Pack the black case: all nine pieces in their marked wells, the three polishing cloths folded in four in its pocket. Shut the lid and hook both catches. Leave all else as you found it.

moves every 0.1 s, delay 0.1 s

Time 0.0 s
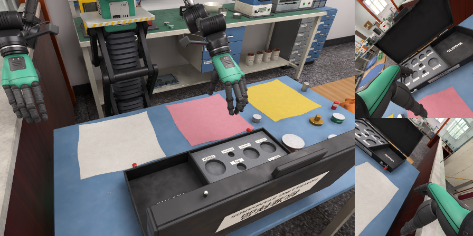C537 R407589381501600500546500411096t515488623i521606624m504606625r487607622l472604602e357569471 L534596398500600501455499589096t515512623i521394624m504394625r487393622l472396602e520563503

hold
L503499503500499500500
L508497507500497500500
L516494515500494500500
L524491522500490500500
L529489527500488500500
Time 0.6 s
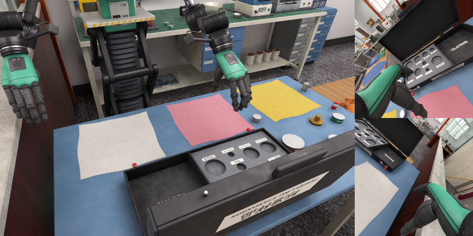C537 R407589381501600500546500411096t515488623i521606624m504606625r487607622l472604602e357569471 L540594403500600500447500585096t515512623i521394624m504394625r487393622l472396602e522564507

L530489528500488500500
L531489528500488500500
L531489528500488500500
L531489528500487500500
L531489528501487500500
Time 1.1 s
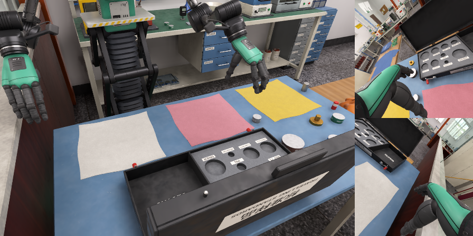C537 R407589381501600500546500411096t515488623i521606624m504606625r487607622l472604602e357569471 L556588418500600500430500571096t515512623i521394624m504394625r487393622l472396602e527565516

L531489529501488500500
L531489529500488500500
L531489528500488500500
L530489527500488500500
L525490523501490500500e509495510
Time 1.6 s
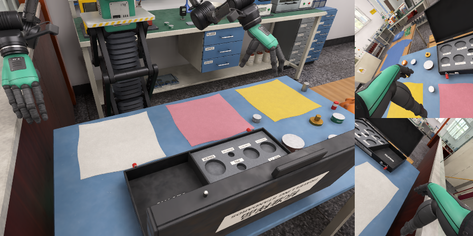C537 R407589381501600500546500411096t515488623i521606624m504606625r487607622l472604602e357569471 L570583431500600500417500556096t515512623i521394624m504394625r487393622l472396602e530564522

L518494517501492500500
L511496509
L504499504500498500500
hold
hold
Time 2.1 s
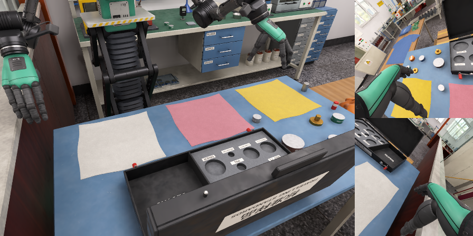C537 R407589381501600500546500411096t515488623i521606624m504606625r487607622l472604602e357569471 L577581437500600500412500547096t515512623i521394624m504394625r487393622l472396602e532563525

hold
R500499500 L500499500
hold
R500498500e500505497 L500499500e502505498
Re499509495 Le503508497
Re499513494 L500500500e504511496
Re499513493 L500497499e505511495
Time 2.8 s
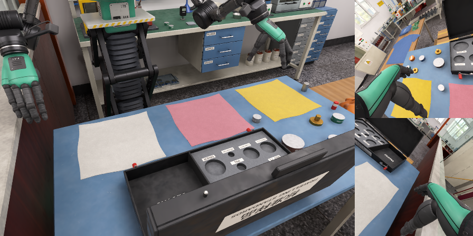C537 R407589381501600500546500411096t515488623i521606624m504606625r487607622l472604602e356570470 L577581437500600500412500548096t515512623i521394624m504394625r487393622l472396602e533564525

Re499515492 Le505513495
Re499516490 Le506515494
Re500518489 Le507516493
R500498500e500519488 Le507517492
Re500519487 Le507517491
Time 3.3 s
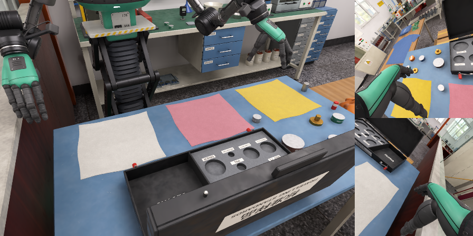C537 R407589381501600500546500411096t515488623i521606624m504606625r487607622l472604602e356578466 L577581437500600500412500548096t515512623i521394624m504394625r487393622l472396602e536571522

Re500518486 L500498500e507516491
R495501498 L495505497e498501502
R495504498
hold
L499499500
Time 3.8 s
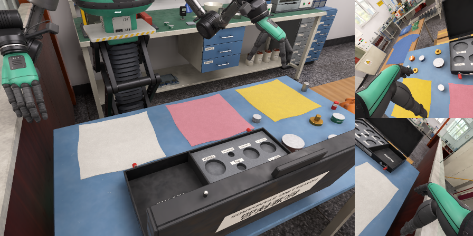C537 R408588381500600500546500411096t515488623i521606624m504606625r487607622l472604602e356581464 L577581437499600500412499548096t515512623i521394624m504394625r487393622l472396602e537574521

R498502500
R498501500 L499499500
R498494500e494490499 L498492500e493497496
R499485500e490479498 L498484500e487492492
R499480500e489472499 L498479500e485487491
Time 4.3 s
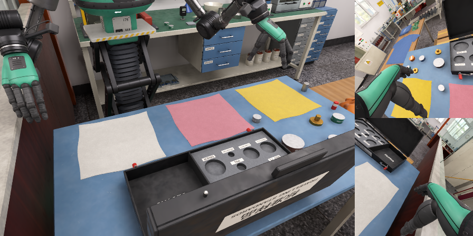C537 R407587381501600500546500411096t515488623i521606624m504606625r487607622l472604602e355578464 L577579437500600500412500548096t515512623i521394624m504394625r487393622l472396602e534573519

R499502500 L498500501e503500502
L499494500
hold
hold
hold
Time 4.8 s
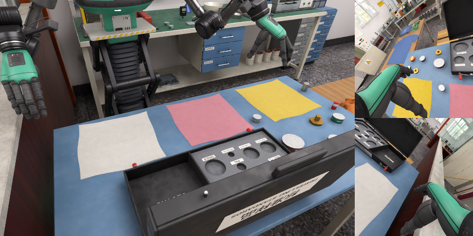C537 R407586381501600500546500411096t515488623i521606624m504606625r487607622l472604602e355578464 L577578437500600500412500548096t515512623i521394624m504394625r487393622l472396602e535573519

R499500499 L499499499
R499494499e496491500 L499493499e494497496
R499486499500500499500e492481499 L499485499e489492493
R497480498e489472499 L498479499e486486492
R498504500501500499500 L495499499e504500502
L497494499
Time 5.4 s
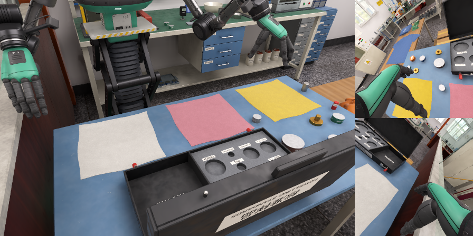C537 R408585382501600500546500411096t515488623i521606624m504606625r487607622l472604602e354577464 L577578437499600500412499548096t515512623i521394624m504394625r487393622l472396602e532574517

hold
hold
hold
Re504502501
Re508505501
Re511507502
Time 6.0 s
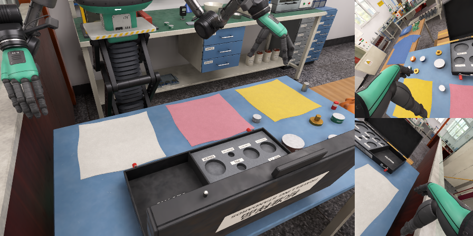C537 R408585382501600501546500411096t515488623i521606624m504606625r487607622l472604602e355578464 L577577437500600500412500548096t515512623i521394624m504394625r487393622l472396602e534573518

hold
hold
hold
hold
hold
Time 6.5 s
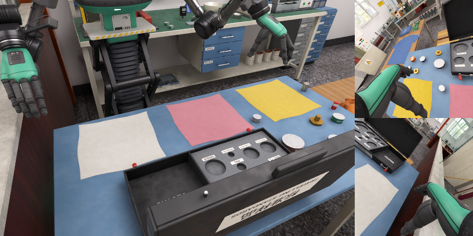C537 R408585382501600501546500411096t515488623i521606624m504606625r487607622l472604602e358579464 L577577437500600500412500548096t515512623i521394624m504394625r487393622l472396602e534573518

B500502500
B500511500
B500524500
B500536500
B500543500
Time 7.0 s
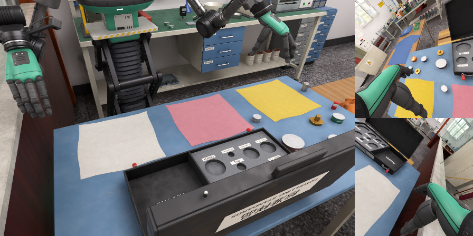C537 R414586385502600501546500411096t515488623i521606624m504606625r487607622l472604602e365579468 L583576440500600500412500548096t515512623i521394624m504394625r487393622l472396602e541573522

B500544500
B500539500
B500527500
B500512500
hold
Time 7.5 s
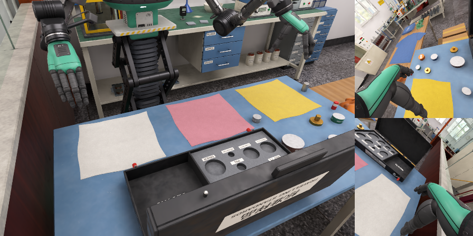C537 R431585394501600500546500411096t515488623i521606624m504606625r487607622l472604602e379579475 L601577449499600500412499548096t515512623i521394624m504394625r487393622l472396602e556573529

hold
B500501500
Li501500500r500507501l500501501
Li502500500m501500500r500533498l502518507
Lm502500500r502562474l505549500
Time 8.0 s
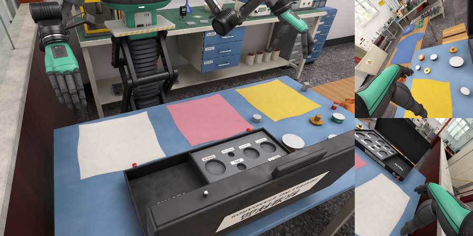C537 R430586393501600501546500411096t515488623i521606624m504606625r487607622l472604602e380579475 L599577448500600500412500548096t515512623i522394624m504394625r488397622l472397603e556573530

Li502500500r502556453l507563474
Lr503532451l505545454
Ll503517458
Lr500501490
Ll501500496
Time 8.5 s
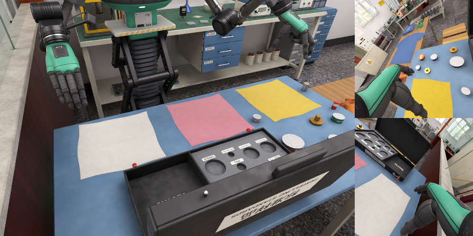C537 R430586393501600501546500411096t515488623i521606624m504606625r487607622l472604602e380579476 L599577448500600500412500548096t515512623i524395624m506394625r490461570l478461562e556573530

L500501500t500499500m500501500r501500498l501500498
L498503498500502500500
L495507495500504500500i500503501r500499497l500499498
L493512493500506500500t500498501i500502501m500502500r500500498
L491516491500508500500t500496501i500504501m500505500r500499498
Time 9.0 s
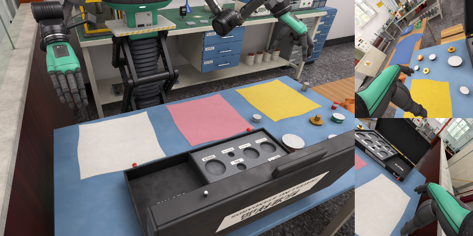C537 R430586393501600501546500411096t515488623i521606624m504606625r487607622l472604602e380579476 L598580447500600500415500552096t515511623i524396625m506395625r490460567l479461560e556574530

L490519489500509500500t500492502i500504501m500502500
L489521488500509500500t500496501i500501500m500501500
L488521487500510500500t500498500i500501500m500501500
L488520487499510500500t500490502i500504501m500506501r500500499l500500499
L488520488499510500500t500500499i500501500m500502500r499500500l501500500
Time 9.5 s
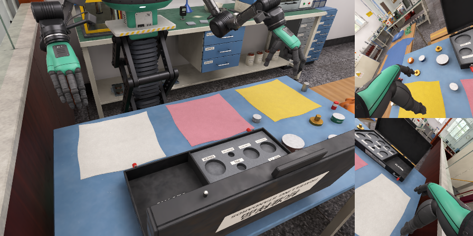C537 R430586393501600501546500411096t515488623i521606624m504606625r487607622l472604602e380579476 L593589441500600500424500565091t515505625i524400626m506398625r491460566l479461560e553576531

L488521488500510500500t500497500i500504500m500505500l500500501
L488520488500510500500i500502499m500504499r500500501l500500501
L488520487500510500500t500497500i500503500
L488521487499510500500i500503500m501505500
L489521488499510500500t500497500i500504500m501506501
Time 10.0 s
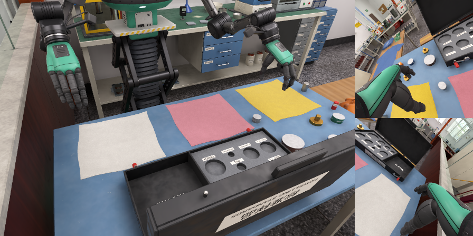C537 R430586393501600501546500411096t515488623i521606624m504606625r487607622l472604602e380579476 L586600435500600501436499577080t515500625i524404626m506405625r490460566l479461560e551577532

L489521488500510500500t500498499m500505500
L488520488500509500500t500498500i500503500m500505500
L488520487499510500500t500497500i500504500m500505500
L489519488499510500500t500495500m500505500
L489518489500509500500t500496500i500504500m500504500
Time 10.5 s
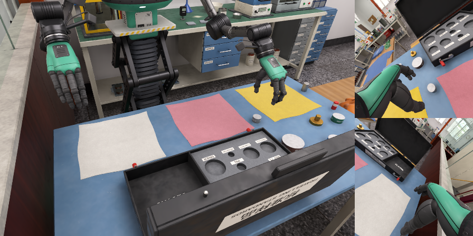C537 R430586393501600501546500411096t515488623i521606624m504606625r487607622l472604602e380579476 L580611428499600500451500587069t515496625i524411626m506413625r490460566l479461560e549578531

L491515491500507500500t500497500i500504500m500503500
L494511493499505500500t500496500i500504500m500502500
L497506496i500504500
L498502499500501500500t500499500i500499500
Lt500493500i500504500m500505500r500500498l500500498
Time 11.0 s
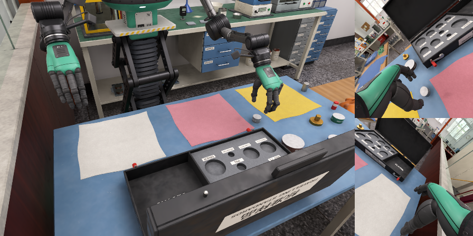C537 R430586393501600501546500411096t515488623i521606624m504606625r487607622l472604602e380579476 L577617425499600500460500591059t515490625i524416626m506417625r490460566l479461560e548579529

Lt500499500i500501500m500501500r499500500l500500499
Lt500496500i500502500m500502500
L501501500t500501500i500501500m500498500r500500501l500500501
L500505500m500499500
L500509500t500499500i500500499m500501500
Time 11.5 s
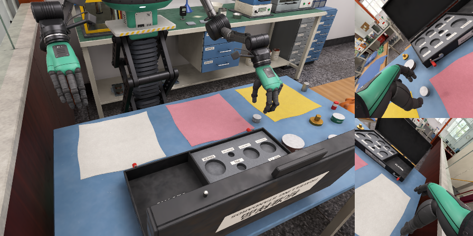C537 R430586393501600501546500411096t515488623i521606624m504606625r487607622l472604602e380579476 L577617425499600500460500592054t515487625i524418626m506419625r490460566l478461559e548578529

L499513501t500494499i500502499m500504499r500500499l501500499
L500515500500500499500t500499500i500501500m500501500r500500499l501500500
L500516500t500495499i500504500m500502499l501500499
L500515500t500501500i500502500m500501500r500500501l500500501
L499515500t500498500i500501500r500500501
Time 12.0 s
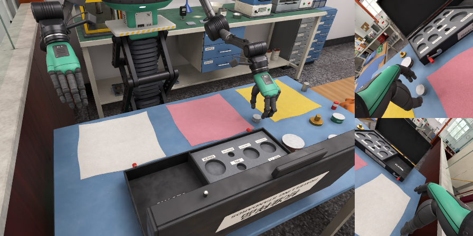C537 R430586393501600501546500411096t515488623i521606624m504606625r487607622l472604602e380579476 L577625425500600500460500592048t515484624i524421625m506421625r490460566l479461559e547579529

L499514500t500494500i500502500m500503500r500500498l500500499
L500512500t500499500i500500501m500500501r500500499l501500500
L500508501t500501500i500501500r499500500l501500500
L500504500m500499500r500500501l500500501
hold
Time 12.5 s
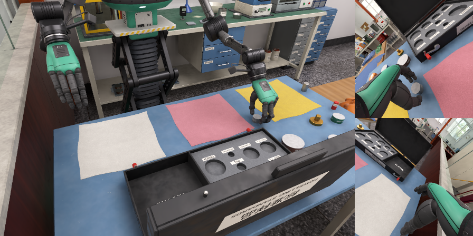C537 R430586393501600501546500411096t515488623i521606624m504606625r487607622l472604602e380579476 L577631425500600500460500592045t515482624i523422625m506422626r490460566l479461559e546580529

Lt500501500
Lt500498500i500502500m500502500
Lt500495500i500504500m500504500
Li500504500m500504500
Lt500496500i500504500m500505500
Lt500496500i500504500m500504500
Li500504500m500504500
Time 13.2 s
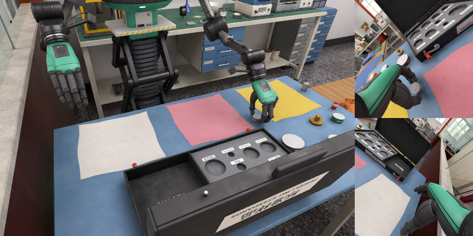C537 R430586393501600501546500411096t515488623i521606624m504606625r487607622l472604602e380579476 L577631425500600500460500592037t515479624i523427625m506427625r490460566l479461560e546580529

Lt500497500i500504500m500504500
Lt500496500i500504500m500504500
Li500504500m500504500
Lt500501500i500504500m500504500
Lt500498500i500501500m500501500
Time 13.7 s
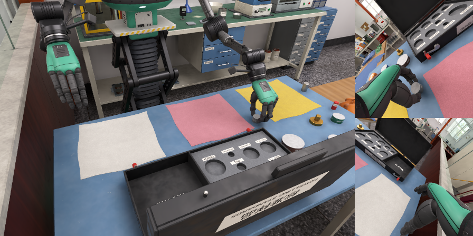C537 R430586393501600501546500411096t515488623i521606624m504606625r487607622l472604602e380579476 L577631425500600500460500592028t515475625i524433625m506433625r490460566l479461560e546580529

Lt500491498i500502499m500502499r500500499l500500498
Lt501485496i499504498m500504498r500500497
Lt501484496i499506499m500505498l501500497
Li499507499m500507498r500500497
Lt501487497r500500497l501499497
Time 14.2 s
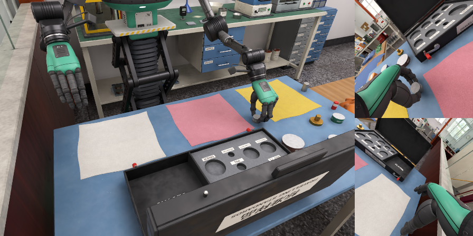C537 R430586393501600501546500411096t515488623i521606624m504606625r487607622l472604602e380579476 L577631425500600500460500592025t515473624i524433625m506433625r490460563l479461557e546580529

Li499508498
Lr500500497l500500498
Li499507498r500500497l500500498
hold
Lr500499497l500499498
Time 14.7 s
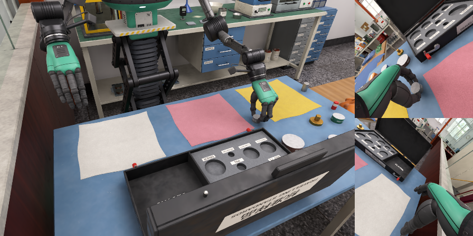C537 R430586393501600501546500411096t515488623i521606624m504606625r487607622l472604602e380579476 L577631425500600500460500592025t515473624i524433625m507434625r490460559l479460554e546580529

L500499500
L500492500
L500483500r499499499l500499499
L500475500
L500471501
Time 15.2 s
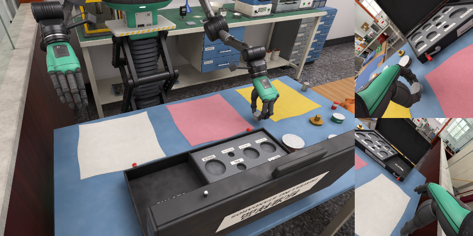C537 R430586393501600501546500411096t515488623i521606624m504606625r487607622l472604602e380579476 L577627425500600500460500592025t515473624i524433625m507434625r490459557l478459552e546580529

L500468500r500498499
L500468500
L500472500
L500478500
L500486500
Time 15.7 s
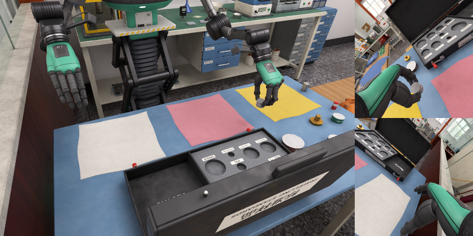C537 R430586393501600501546500411096t515488623i521606624m504606625r487607622l472604602e380579476 L577612425500600500460500592025t515473624i524433625m507434625r490457556l478458551e549578529

hold
hold
hold
B502500499
B508500498
B516500496
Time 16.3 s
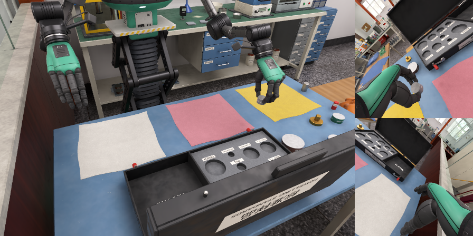C537 R430585393501600501546500411096t515488623i521606624m504606625r487607622l472604602e380579475 L577609425500600500460500592025t515473624i524433625m507434625r490457556l478458551e550578528

B519500496
B514500497
hold
hold
B500500499
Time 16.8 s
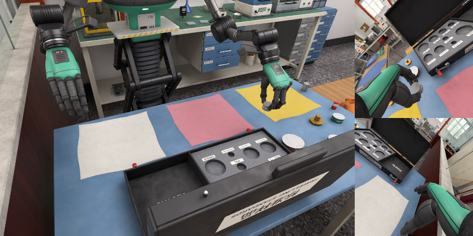C537 R433586386501600501545501411096t515488623i521606624m504606625r487607622l472604602e383579470 L579611416500600501461499592025t515473624i524433625m507434625r490457556l478458551e553578521

B502500499
B504500499
B505500499
B506500498
B507500498
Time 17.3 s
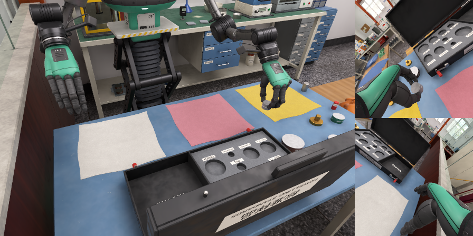C537 R432586386501600501544500410096t515488623i521606624m504606625r487607622l472604602e383579469 L579610415500600500461500592025t515473624i524433625m507434625r490457556l478458551e553578519

B507500498
B508500498
B508500498
B509500498
B510500498
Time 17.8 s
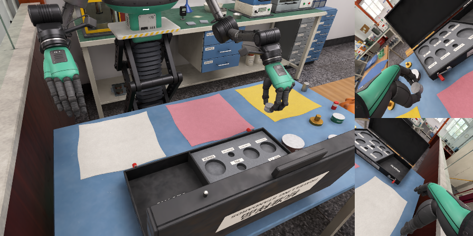C537 R433586383501600501544500410096t515488623i521606624m504606625r487607622l472604602e385579466 L580610411500600500462500592025t515473624i524433625m507434625r490457556l478458551e555578515

B511500497
Lt502486496m499507497 B511500497
B511500497
B511500497
B511500497
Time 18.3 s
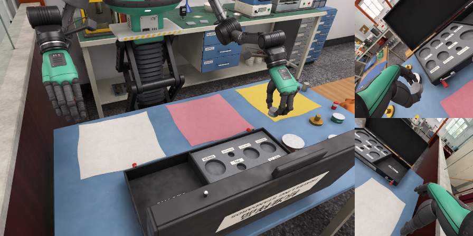C537 R434586378501600501543500410096t515488623i521606624m504606625r487607622l472604602e386579463 L581610406500600500463500593025t516473624i524433625m506434625r490457556l478458551e557578510

B511500497
B511500497
B511500497
B511500498
B511500498
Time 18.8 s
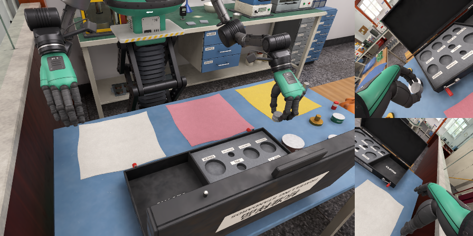C537 R435586374501600501542500409096t515488623i521606624m504606625r487607622l472604602e388579458 L582610399500600500464500593025t516473624i524433625m506434625r490457556l478458551e560578504

B510500497
B510500497
B509500498
B509500498
B508500498
